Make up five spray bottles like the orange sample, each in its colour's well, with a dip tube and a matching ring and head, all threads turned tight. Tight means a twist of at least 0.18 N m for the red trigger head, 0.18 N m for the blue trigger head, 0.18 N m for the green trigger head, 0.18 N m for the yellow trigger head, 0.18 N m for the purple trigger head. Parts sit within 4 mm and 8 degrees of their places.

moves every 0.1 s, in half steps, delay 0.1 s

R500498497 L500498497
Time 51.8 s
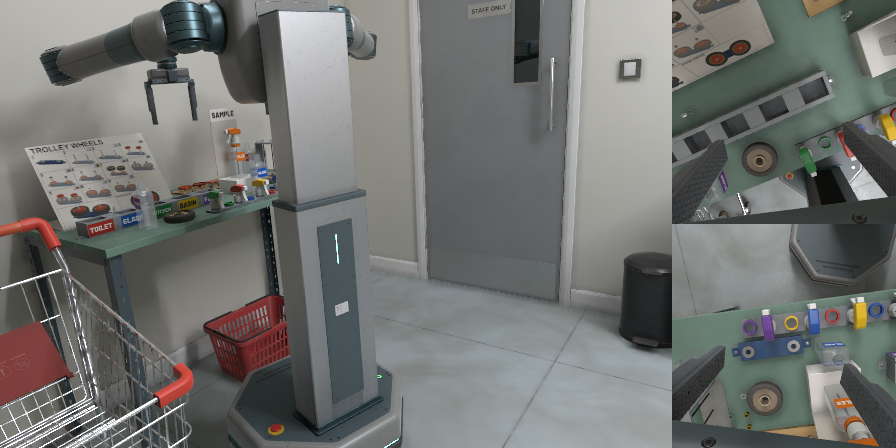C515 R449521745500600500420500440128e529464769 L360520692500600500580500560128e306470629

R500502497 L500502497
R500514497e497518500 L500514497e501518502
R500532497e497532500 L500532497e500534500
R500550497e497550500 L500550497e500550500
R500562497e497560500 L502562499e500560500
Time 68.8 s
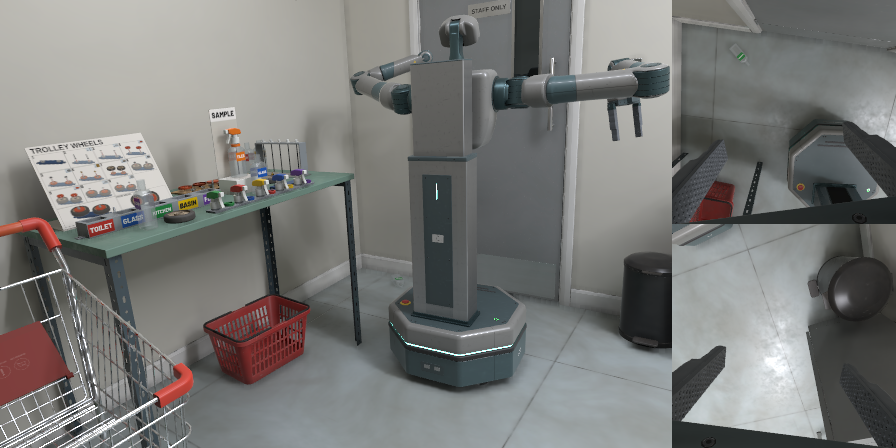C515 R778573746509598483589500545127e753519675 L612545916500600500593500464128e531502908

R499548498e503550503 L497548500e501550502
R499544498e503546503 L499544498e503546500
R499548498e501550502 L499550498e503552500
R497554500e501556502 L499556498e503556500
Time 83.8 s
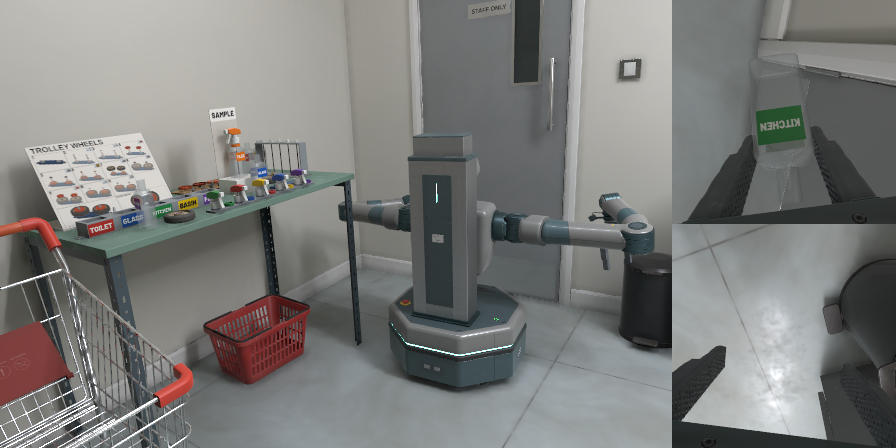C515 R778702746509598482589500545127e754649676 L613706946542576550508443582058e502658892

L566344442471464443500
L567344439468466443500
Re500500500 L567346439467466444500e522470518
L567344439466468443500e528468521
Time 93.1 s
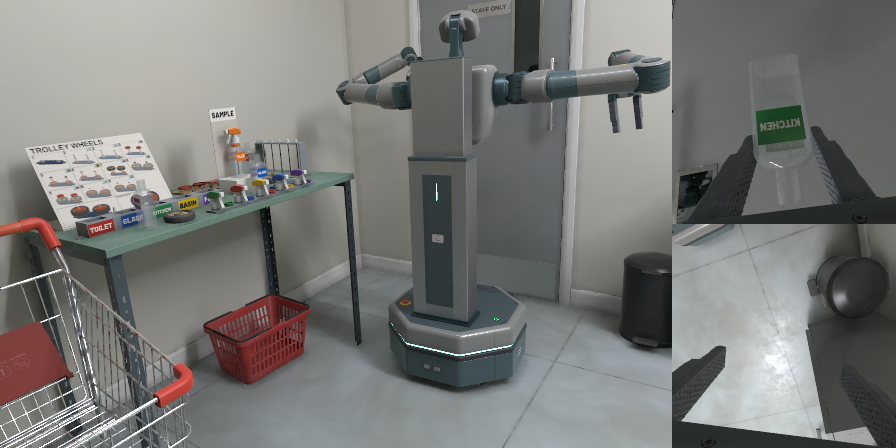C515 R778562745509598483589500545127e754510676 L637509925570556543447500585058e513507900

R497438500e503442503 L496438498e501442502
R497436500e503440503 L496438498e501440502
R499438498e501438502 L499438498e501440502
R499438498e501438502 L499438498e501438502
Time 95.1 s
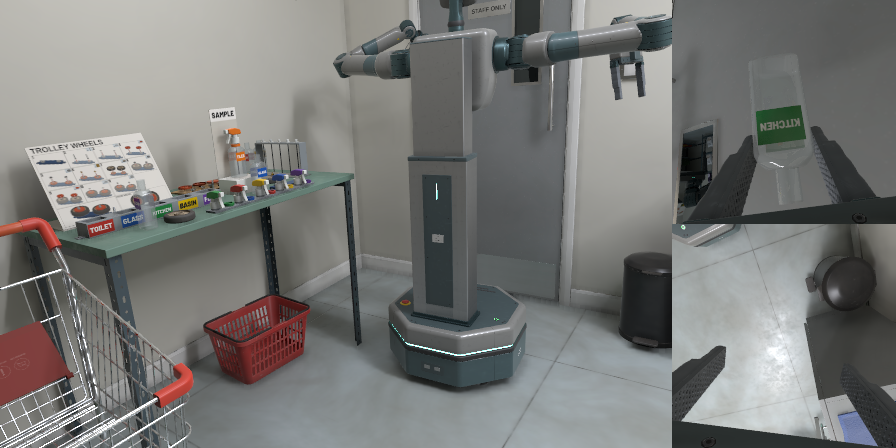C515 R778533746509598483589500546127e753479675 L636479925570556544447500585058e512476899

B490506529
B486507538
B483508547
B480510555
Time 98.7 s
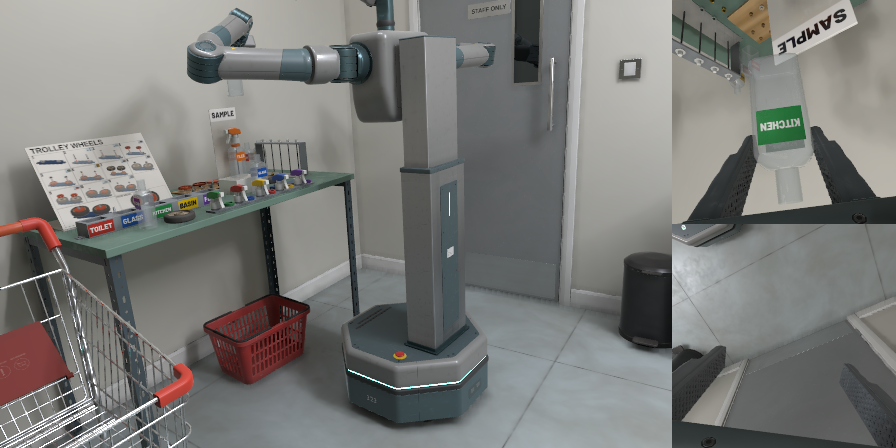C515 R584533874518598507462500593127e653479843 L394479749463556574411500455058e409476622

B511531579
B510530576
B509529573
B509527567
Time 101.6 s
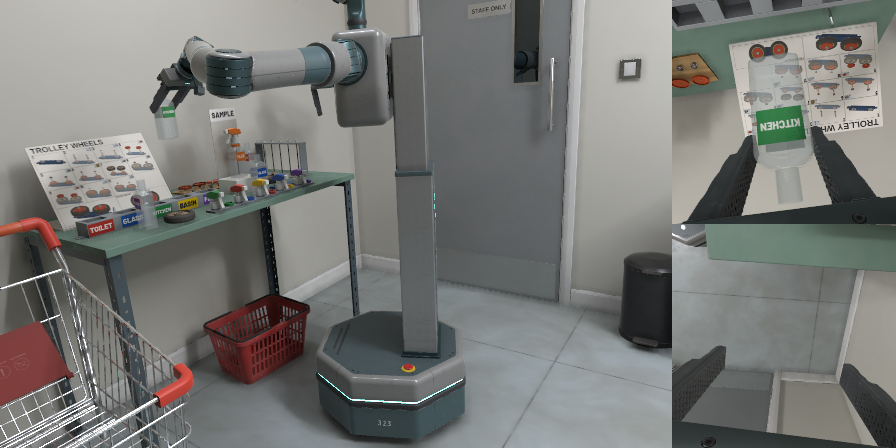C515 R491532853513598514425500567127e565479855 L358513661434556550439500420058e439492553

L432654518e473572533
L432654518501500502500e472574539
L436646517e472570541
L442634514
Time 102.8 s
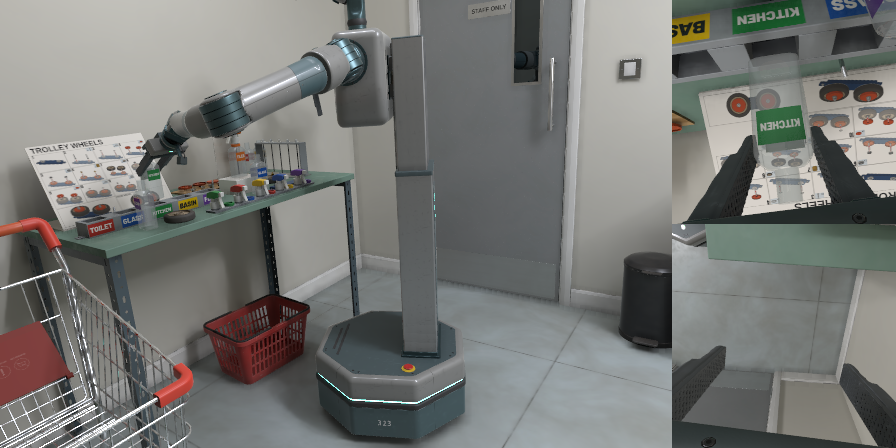C515 R491532853513598514426500567127e565479855 L338556666434555551439500420058e432511563

L502516496498498501500
L502524496
L502526496
L502530499
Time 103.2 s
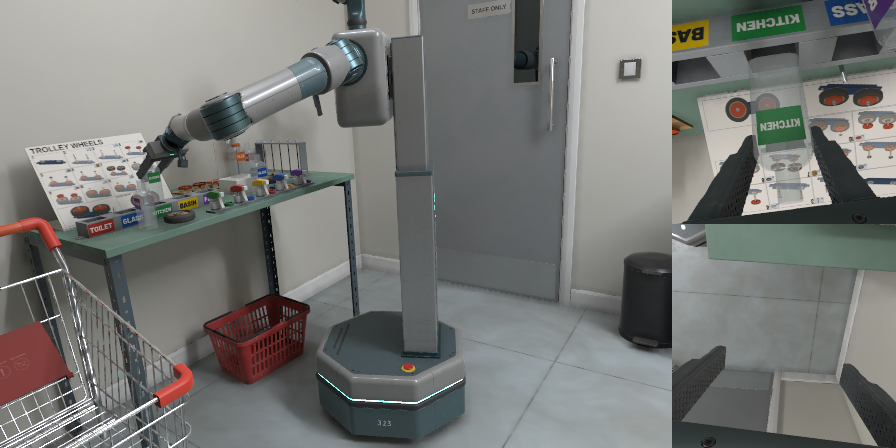C515 R491532853513598514426500567127e565479855 L338560666433555550440500420058e432513563

L502536499
L502542499
L502546499
L503542497e501516507
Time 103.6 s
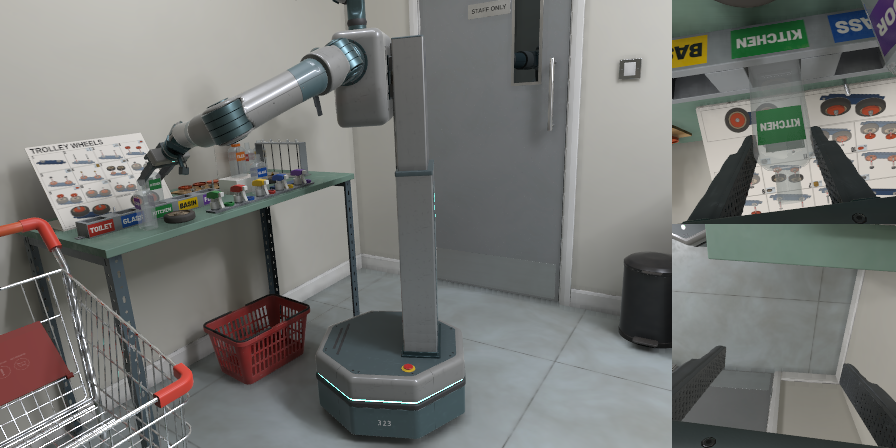C515 R491532853513598514426500567127e565479855 L338565666433555550440500420058e433516564

L503530497e499510506
L503518497e498504504
Le498504504
L502502499
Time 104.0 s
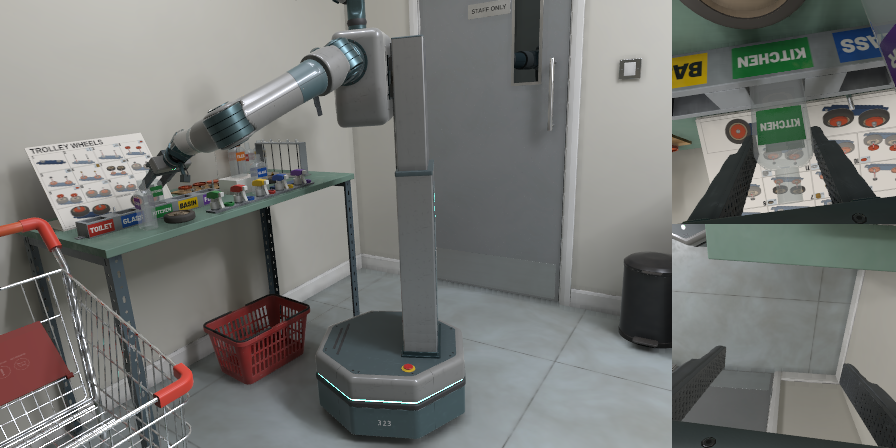C515 R491532853513598514425500567127e565479855 L338570666433555550440500420058e433518565

hold
hold
L502498499500500500516
hold
L502498499
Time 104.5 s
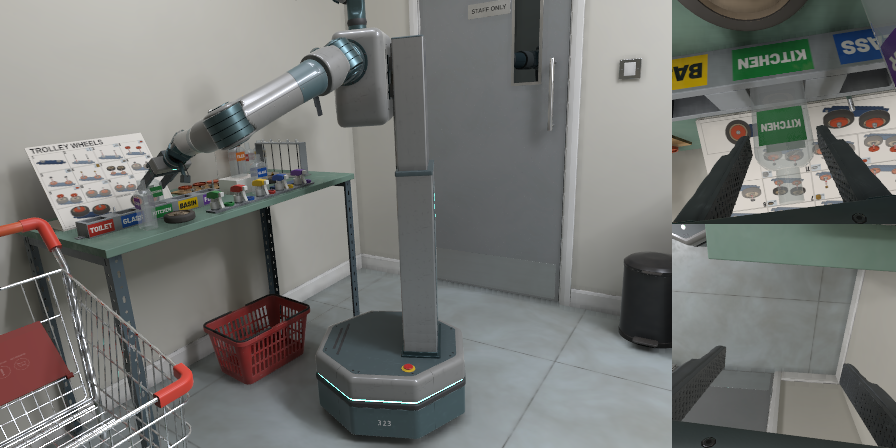C515 R491533853513598514426500567127e565479855 L338571666433555550440500420074e433518565

hold
L502490499
L502476499
L502446499
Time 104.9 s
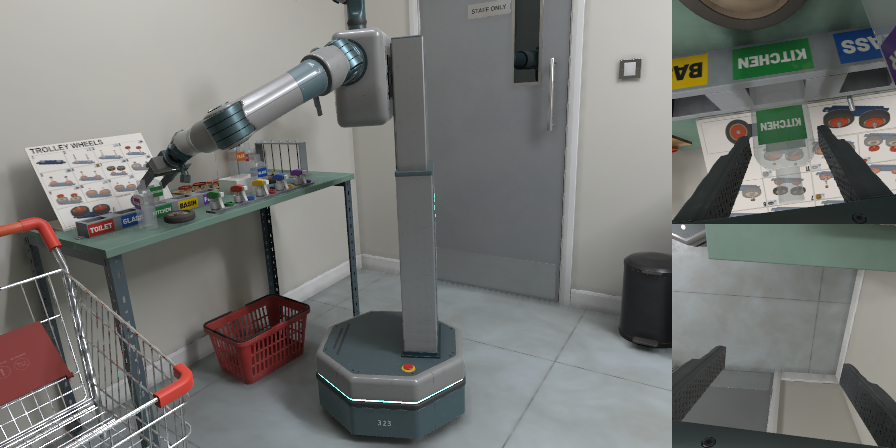C515 R491532853513598514425500567127e565479855 L338570666433555550440500420074e433518565

L502412499
L510382500497502500500
L525368502490506500500e486422486
L556378514476514499500
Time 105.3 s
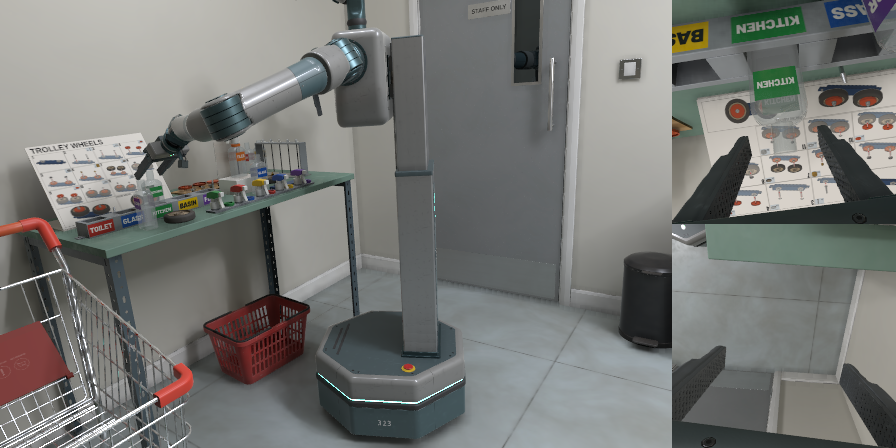C515 R491532853513598514426500567127e565479855 L339554666433556549439498420074e432510563

L593404524460524499500
L626442539449534498500
L647478549441544497500
L656502563437550495500e444452552
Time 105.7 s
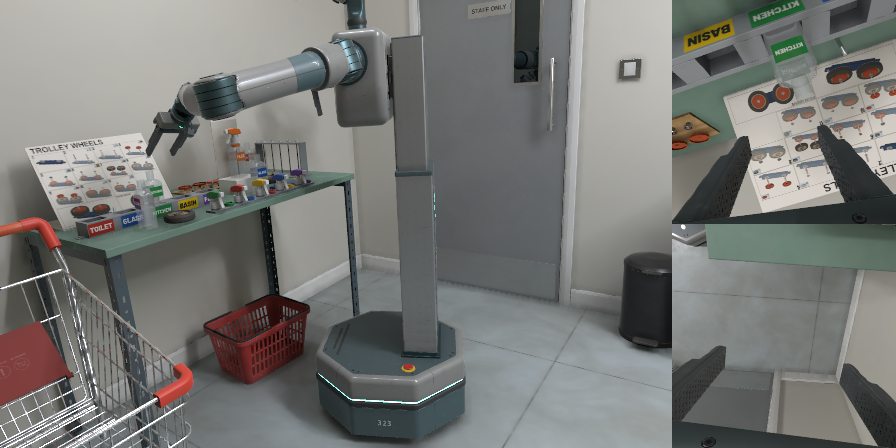C515 R491532853513598514426500567127e565479855 L356542672441567544428481433074e428499563

L658516572435554494500e427456578
L654522583435558491500e412454604
L649524589437562490500
L643524600440564487500
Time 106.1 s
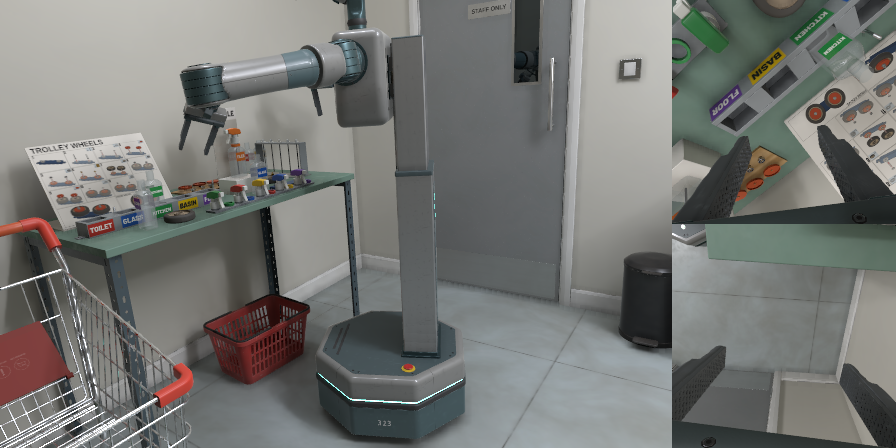C515 R491533853513598514426500567127e565479855 L380545684455583534412466468074e416492577

L635522609444566486500
L624520618449568482500
L615520623452568480500e430460704
L606518631455570477500
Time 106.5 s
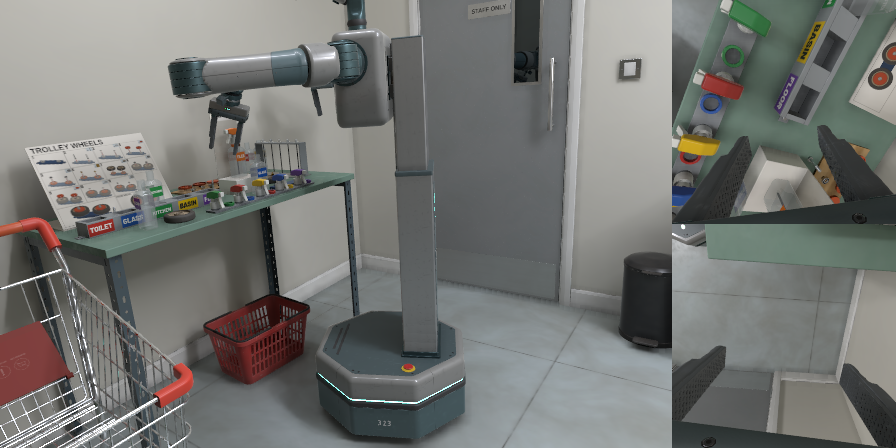C515 R491533853513598514425500567127e565479855 L400548703473594520405470512074e402486606

L597518635460570476500
L584516633465568474500
L571514623471562475500
L553508602479550478500
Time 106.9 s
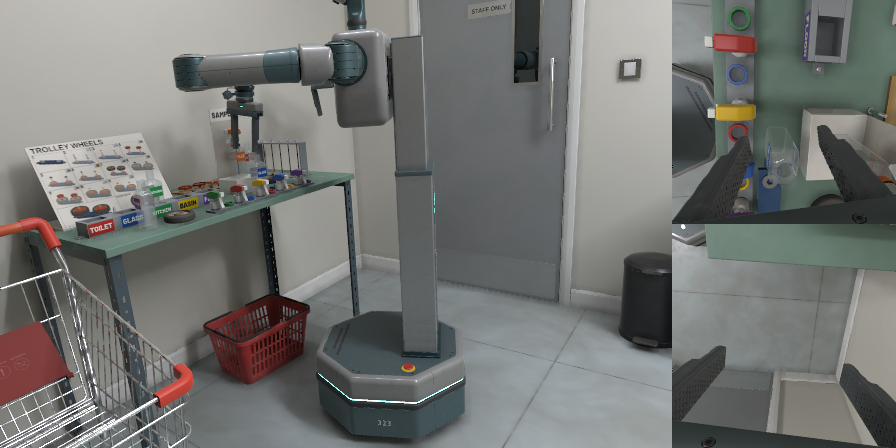C515 R491533853513598514425500567127e565479855 L412551722490599507413487547074e397483631

L538506575487538485500
L524502545492524491500
hold
hold
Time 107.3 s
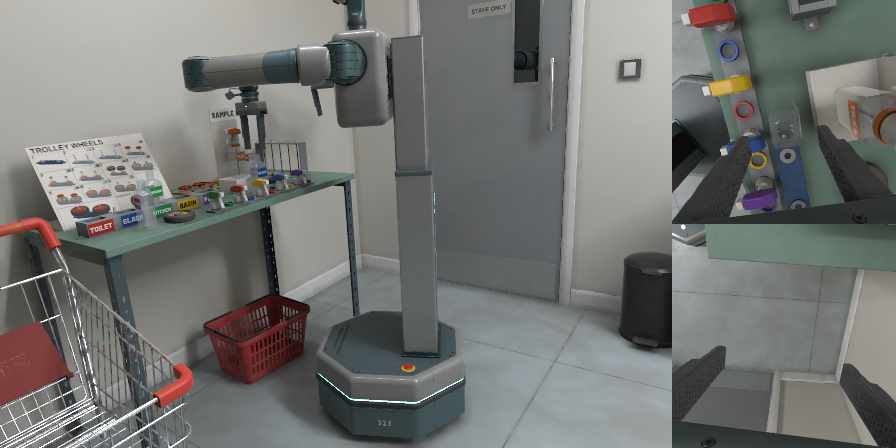C515 R491533853513598514425500567127e565479855 L419552735499600500424500565074e398483652

hold
hold
L500514500
L500534500502498499493
L500568500
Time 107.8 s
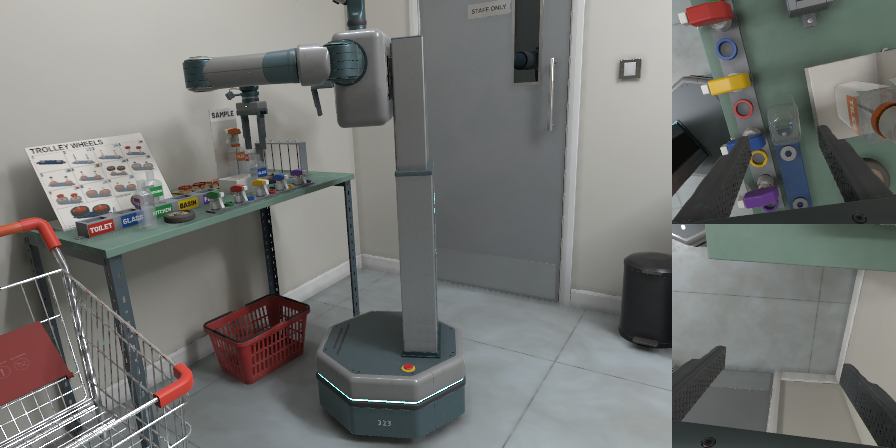C515 R491532853513598514425500567127e565479855 L419553735499600500425500566074e398483652

L500592497500500500495
L500598497500500500500
L502584499
L503560497
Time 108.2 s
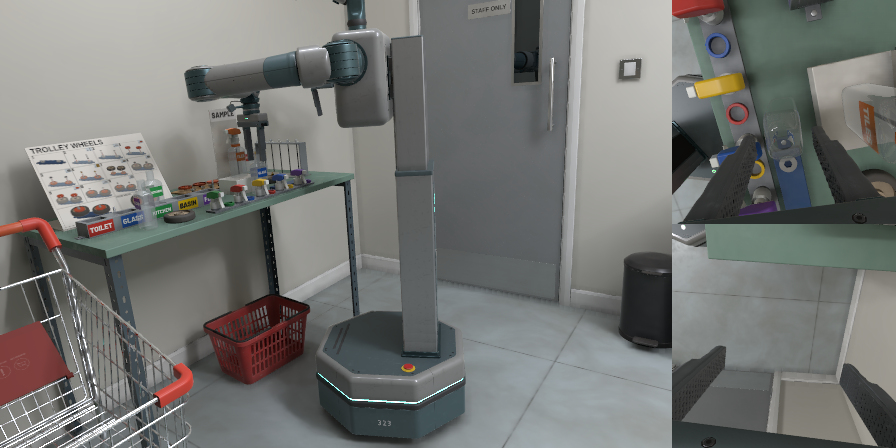C515 R491533853513598514426500567127e565479855 L418567735500600500424500565062e399494653

L503540497
hold
L500510497501500502477
hold
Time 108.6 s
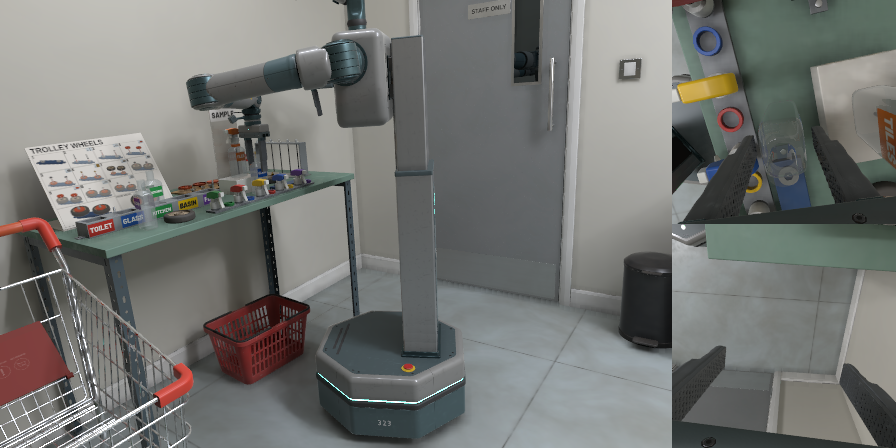C515 R491533853513598514425500567127e565479855 L418574735500600500424500565062e399497653

L503500497500500500500
hold
L503496497
L502484499
L500466497
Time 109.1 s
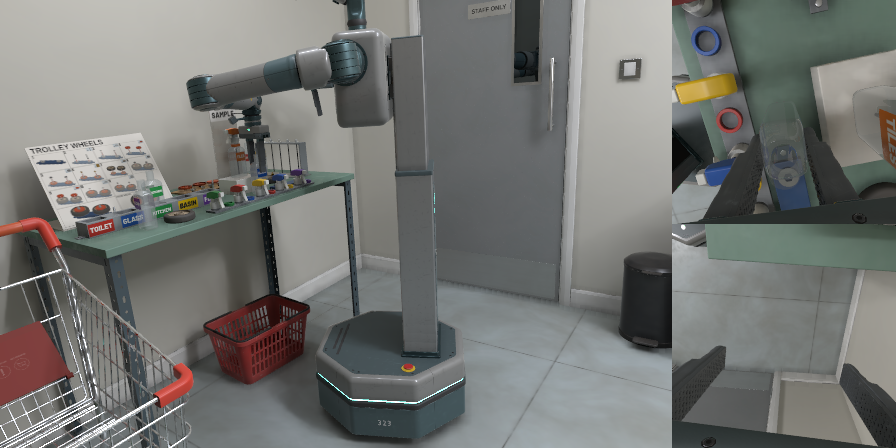C515 R491533853513598514426500567127e565479855 L418574735500600500424500565042e399497653

L498434494
L491404486
L470384467
L447380445500498500500
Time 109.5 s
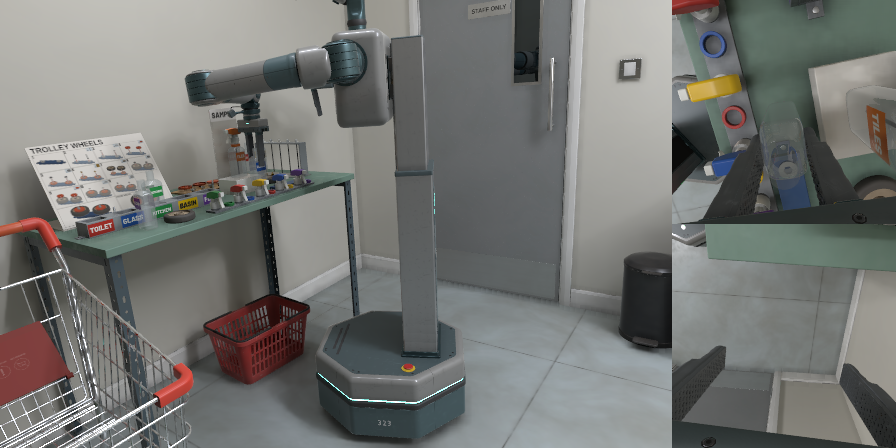C515 R491533853513598514425500567127e565479855 L418564734500600500424500566042e398489650

L425390422
L409404406
L399420397500498500500e501448398
L394434391
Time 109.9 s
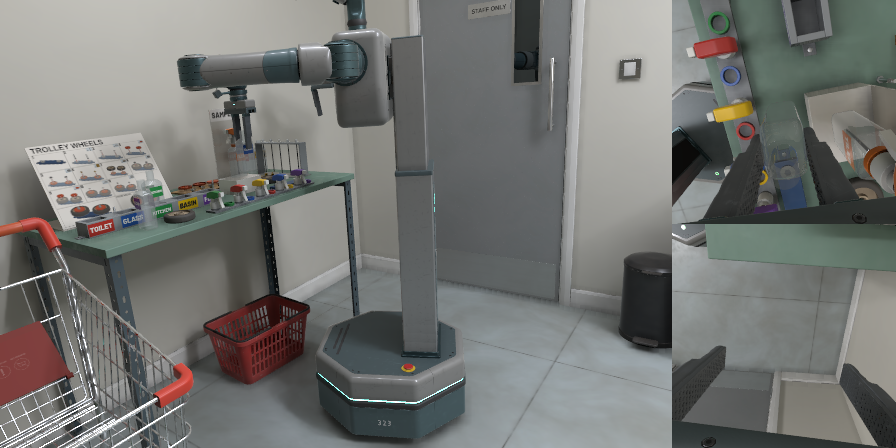C515 R491533853513598514426500567127e565479855 L408548725500600500424500565042e397481640

L391442390
L391452388498498501500
L387456386
L386462384498496501500
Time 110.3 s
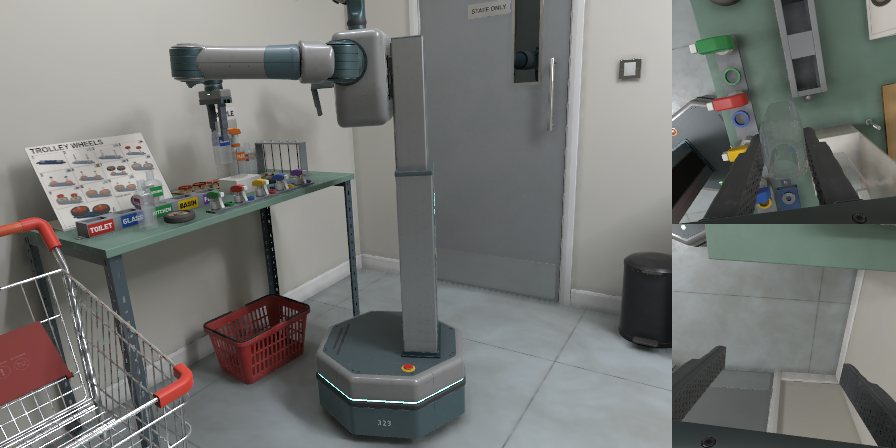C515 R491533853513598514426500567127e565479855 L388538705500600500423500564042e399475619

L386466384
L386468384
L385472383
L386474381500498503500
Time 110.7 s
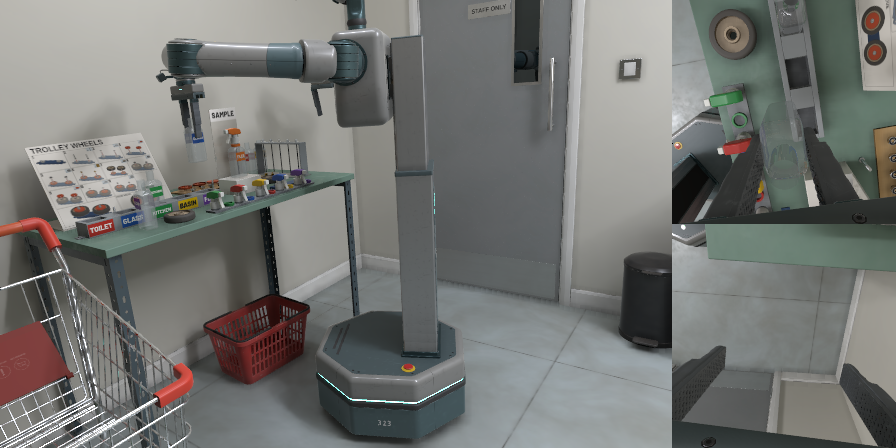C515 R491533853513598514425500567127e565479855 L371533690501600500422500563042e401474610

L386476381
L386476381498496501500
L385480383
L386488384
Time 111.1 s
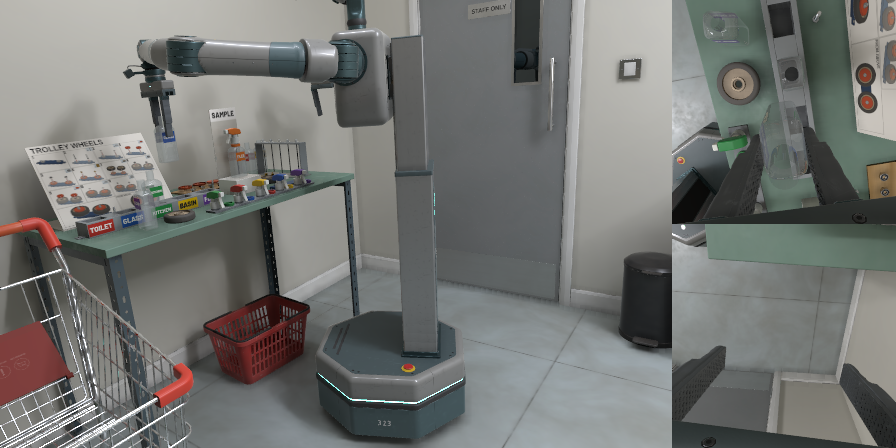C515 R491532853513598514426500567127e565479855 L350529669501600500422500562042e403472603

L388512387500498503500
L396542394500498503500
L412582409
L431614430
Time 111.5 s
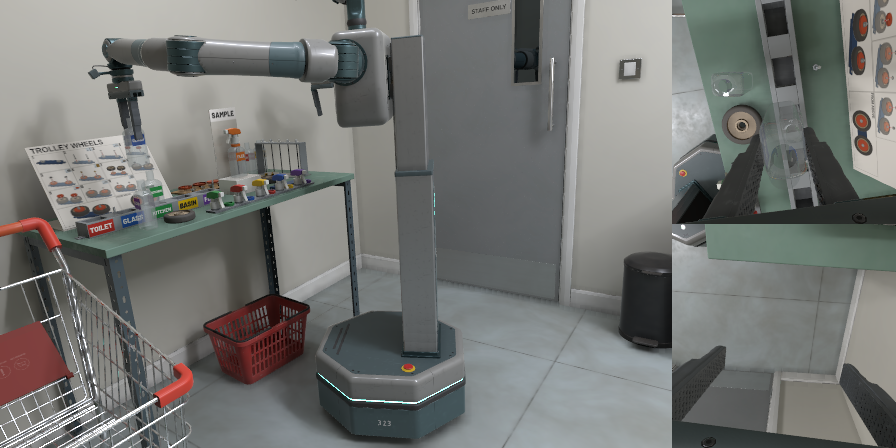C515 R491533853513598514425500567127e565479855 L334530653501600500421500561042e403473604

L455630452
L473630470
L489608486
L496578493
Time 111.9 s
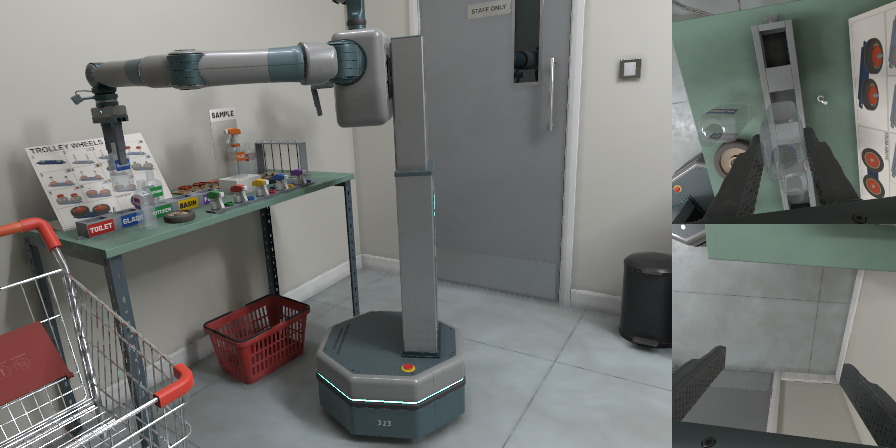C515 R491533853513598514425500567127e565479855 L325551644500600500421500561042e402485607

L500544497
hold
hold
hold
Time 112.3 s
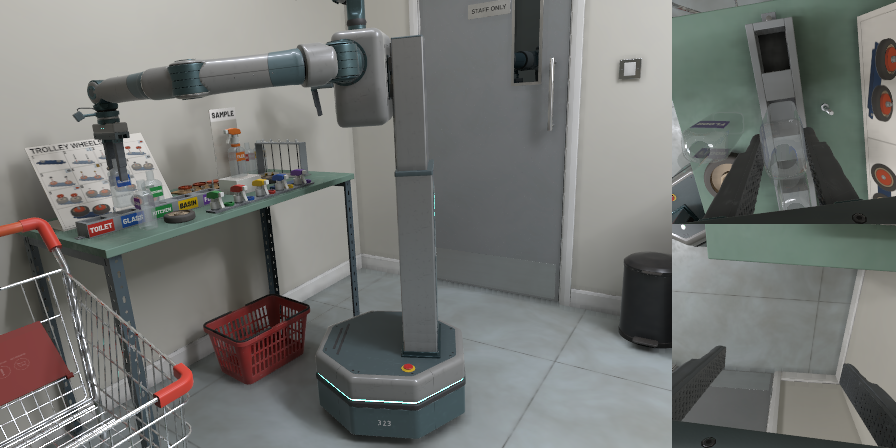C515 R491532853513598514425500567127e566479855 L324559643500600500421500561042e402488607

hold
L503498497
L503502497500498500500
L503512497
L503520497
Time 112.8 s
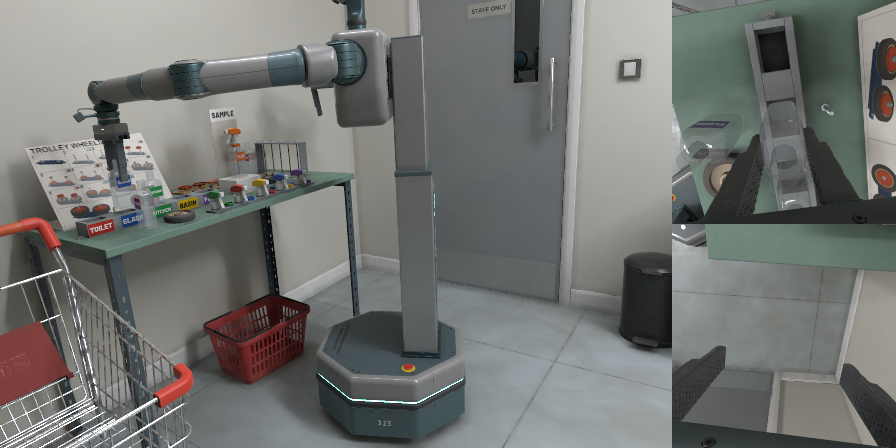C515 R491533853513598514426500567127e565479855 L324559643500600500420500560042e402488607

L503526497
L502528496
L502532496
L503538497
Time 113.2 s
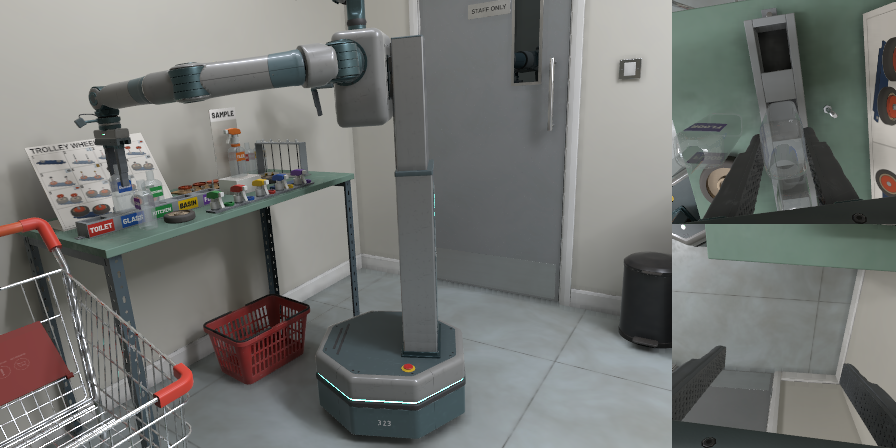C515 R491533853513598514426500567127e565479855 L324564643500600500420500560042e402491607

L503546497
L503544497
L502536499
L502524499
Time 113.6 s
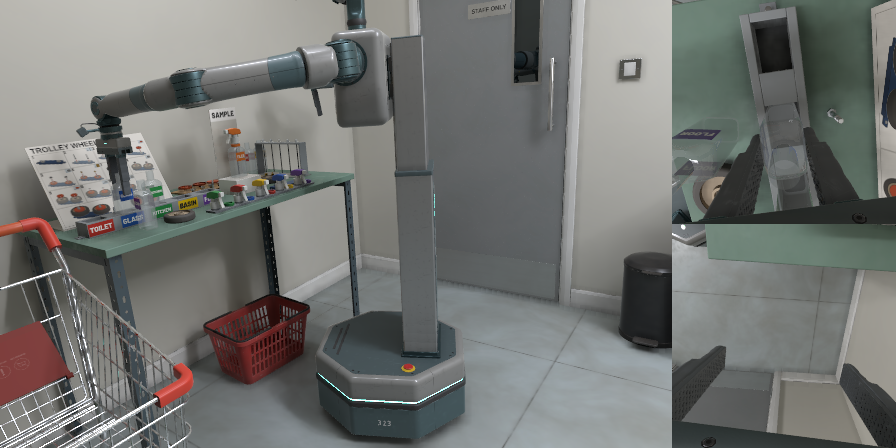C515 R491533853513598514425500567127e565479855 L324570643500600500420500560042e402494608

hold
hold
hold
L502500499500500500516
hold
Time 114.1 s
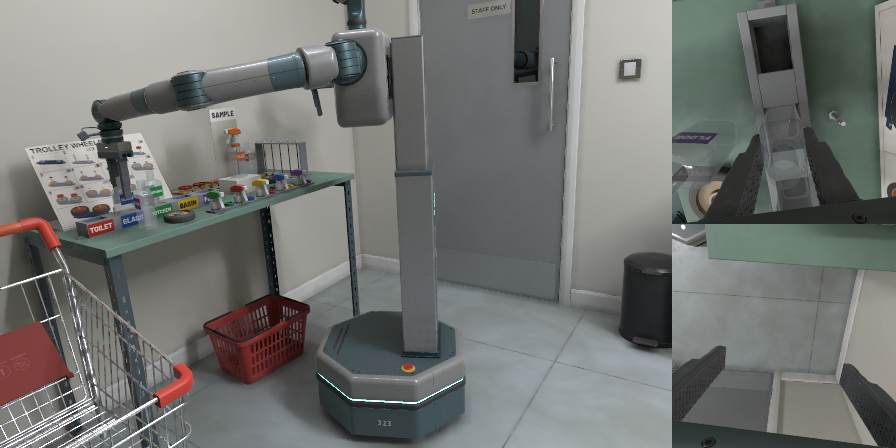C515 R491533853513598514425500567127e565479855 L324573643500600500420500560042e402495608

hold
hold
L503490497
L503478497
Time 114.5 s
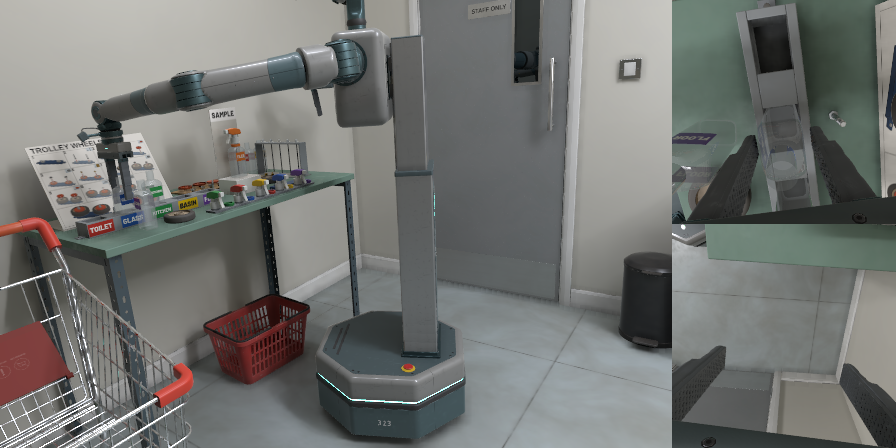C515 R491533853513598514426500567127e565479855 L324573643500600500420500560058e402495609

L503454497
L503422497
L507396499500496500500
L513382503500488500500e500434490
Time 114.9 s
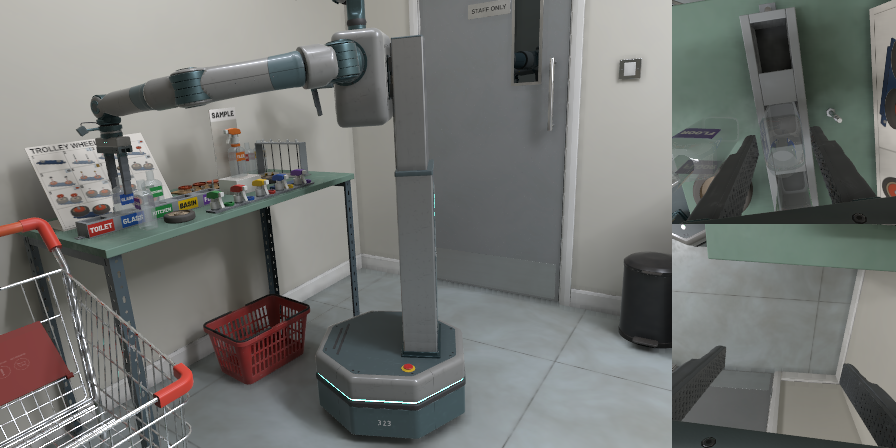C515 R491533853513598514426500567127e565479855 L324567643500600500420500560058e402492608

L530390511500472500504
L550410523502450499500
L573438528502428499504
L586466525502414499500
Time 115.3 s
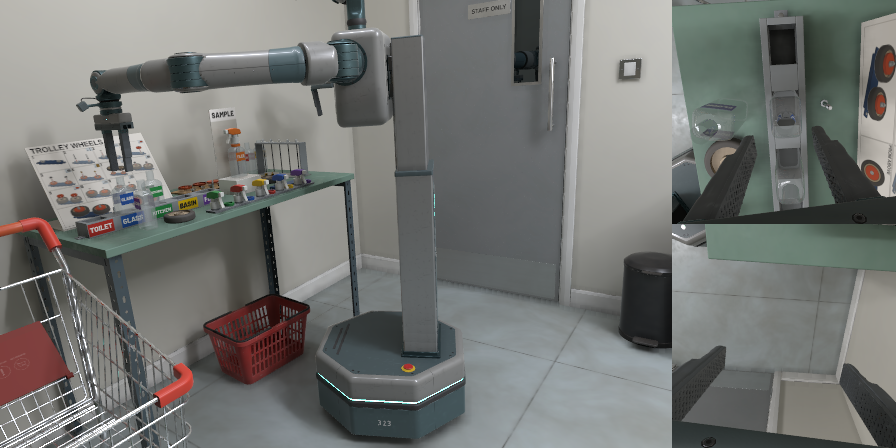C515 R491533853513598514426500567127e565479855 L329549646500600500411500545066e403481601

L592490507502406499503
L588506481502404499500
L571516451502402499503
L550524425502402499500
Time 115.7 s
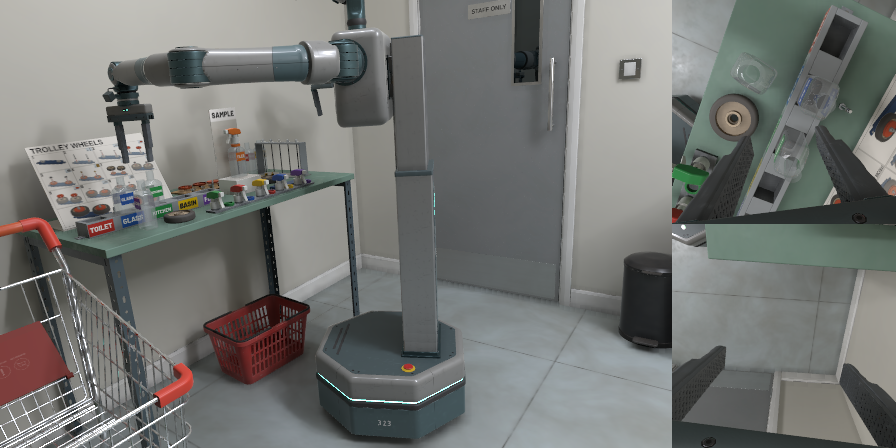C515 R491533853513598514426500567127e565479855 L341546648499600500400499503069e407481592

L527526413502406499503
L510526411502414499500
L500520425502428499500
L498514444500446500500
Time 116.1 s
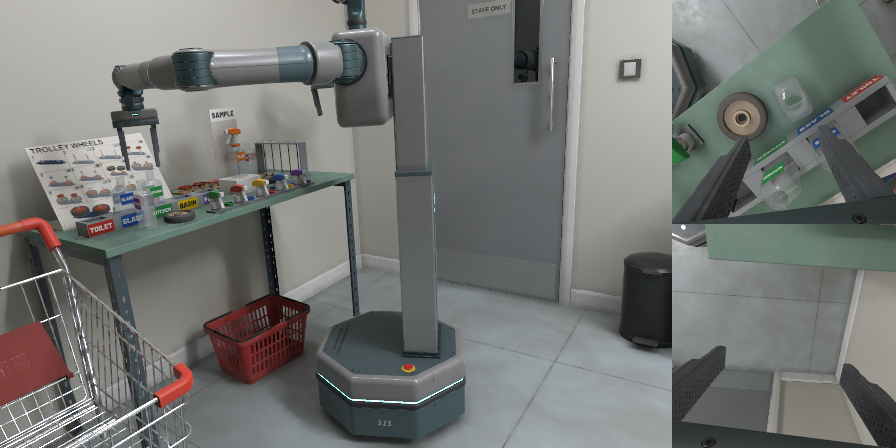C515 R491532853513598514426500567127e565479855 L347551634500600500415500448075e414484579

L499508464500466500500
L500504482
hold
hold
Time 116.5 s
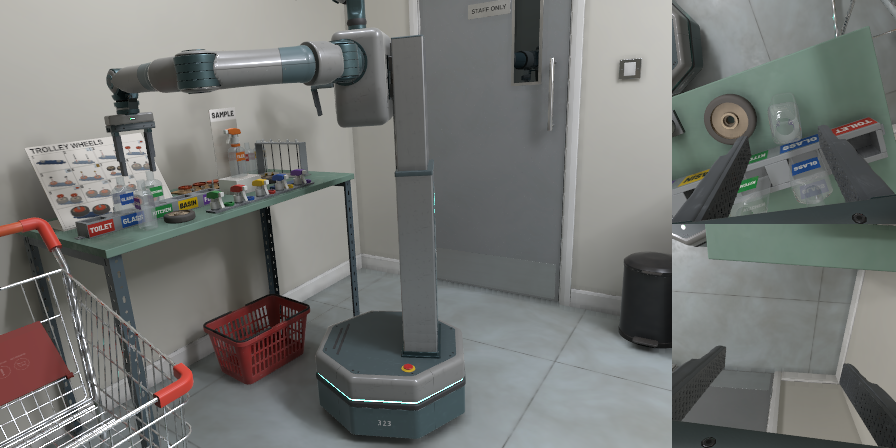C515 R491532853513598514426500567127e565479855 L346552628500600500427500432075e415485577

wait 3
L503498497
hold
hold
L503514497
L504534499500500500492
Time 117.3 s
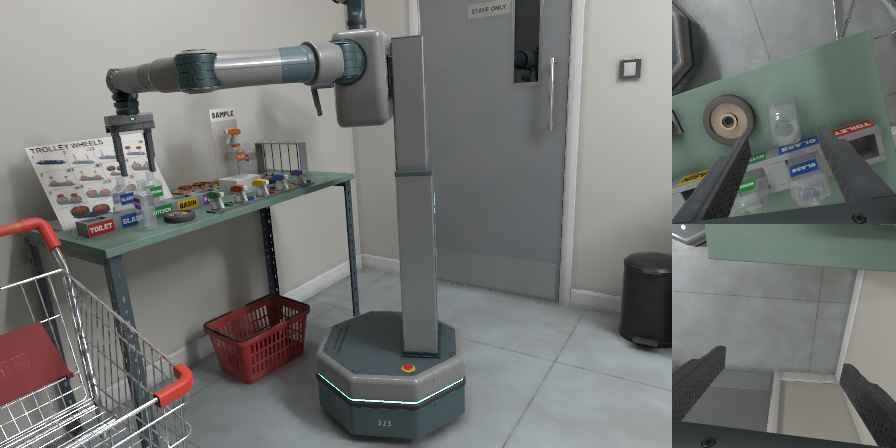C515 R491532853513598514425500567127e565479855 L346553628500600500427500432075e416485577

L504568499
L503592500500500500495e496534508
L502596499
L502584499
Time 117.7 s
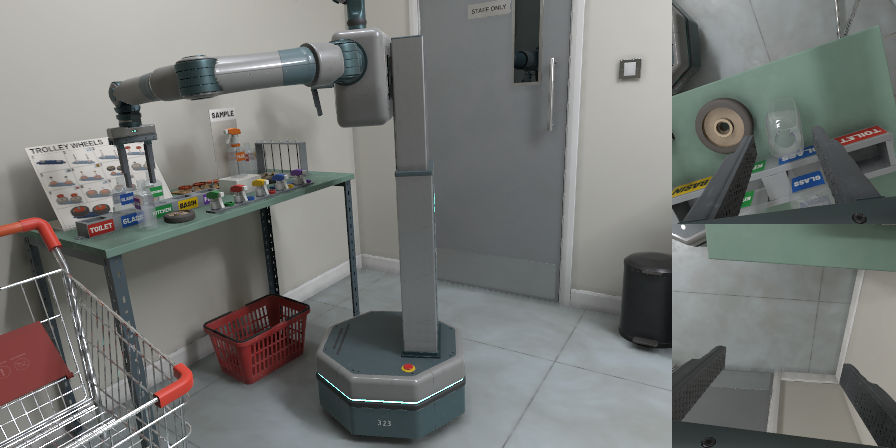C515 R491532853513598514426500567127e565479855 L347565628500600500427500432062e415490578

L502560499
L502540499
L502522499
L502510499500500500477
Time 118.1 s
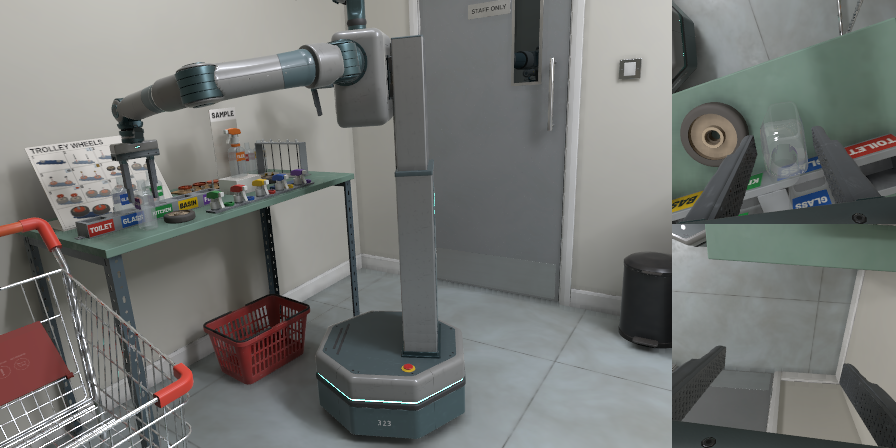C515 R491532853513598514425500567127e565479855 L347574628500600500427500432062e415493579

hold
hold
hold
L503496500
L502486499
